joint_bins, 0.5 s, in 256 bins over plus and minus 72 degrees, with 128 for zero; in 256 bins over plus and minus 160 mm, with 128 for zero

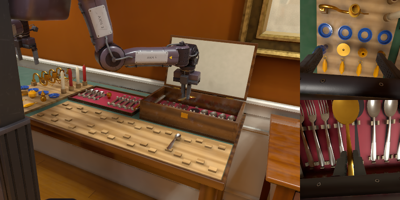R joints 11 6 39 81 -34 -86 -7, 468 -460 123, 13 -1 -99, 1 -100 1, 11. L joints -27 -4 18 131 37 -97 -53, 296 362 205, 14 5 -99, 3 -100 -5, 110. Torso joints 918. Base. Camera -552 -771 495, 84 41 -36, 45 -89 5

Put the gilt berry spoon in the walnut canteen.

134 136 125 110 131 135 126 19 128 128 128 128 128 128 128 255 128 128 128 128
